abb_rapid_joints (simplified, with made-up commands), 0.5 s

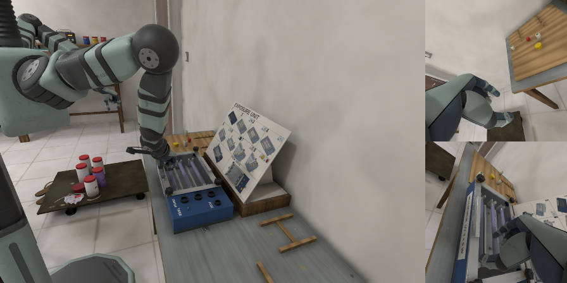R joints 138 59 -22 135 -19 25 -90, 335 -295 926, 0 0 -100, 92 39 0, 23, tips 12 15 104, 13 64 105, 5 37 62, -8 34 55. L joints 140 48 27 134 42 26 -21, 442 248 1042, 0 0 -100, -100 -1 0, 23, tips 13 -15 105, 13 -64 105, 5 -37 62, -8 -34 55. Torso joints 836. Base. Camera -109 -856 1376, 72 56 -42, 63 -78 4
T_ROB_R: MoveAbsJ [138.1,58.6,-21.7,135.5,-18.5,25.2,-90.4], v10, fine, tool0;
T_ROB_R: g_MoveTo 23.1;
T_ROB_R: Set_thumb [12.4,14.7,104.3];
T_ROB_R: Set_index [12.7,64.0,105.5];
T_ROB_R: Set_middle [5.5,36.9,61.8];
T_ROB_R: Set_ring [-8.1,33.8,55.2];
T_ROB_L: MoveAbsJ [140.5,48.5,27.1,133.7,41.7,25.7,-21.3], v10, fine, tool0;
T_ROB_L: g_MoveTo 22.7;
T_ROB_L: Set_thumb [12.8,-14.7,104.8];
T_ROB_L: Set_index [13.0,-63.5,105.4];
T_ROB_L: Set_middle [5.1,-36.6,62.4];
T_ROB_L: Set_ring [-8.2,-33.7,55.0];
Set_torso [836.3];
Set_base [0.0,0.0,0.0];

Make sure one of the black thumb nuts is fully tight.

T_ROB_R: MoveAbsJ [119.4,39.7,9.6,127.7,-8.6,24.9,-75.6], v300, fine, tool0;
T_ROB_R: g_MoveTo 23.3;
T_ROB_R: Set_thumb [12.3,14.6,104.1];
T_ROB_R: Set_index [12.5,63.9,106.0];
T_ROB_R: Set_middle [5.5,36.9,61.9];
T_ROB_R: Set_ring [-8.2,33.7,54.7];
T_ROB_L: MoveAbsJ [140.6,48.6,27.0,134.0,41.8,25.8,-21.2], v10, fine, tool0;
T_ROB_L: g_MoveTo 22.3;
T_ROB_L: Set_thumb [13.0,-14.7,104.8];
T_ROB_L: Set_middle [5.1,-36.6,62.5];
T_ROB_L: Set_ring [-8.2,-33.6,54.5];
Set_base [-0.1,0.0,0.0];
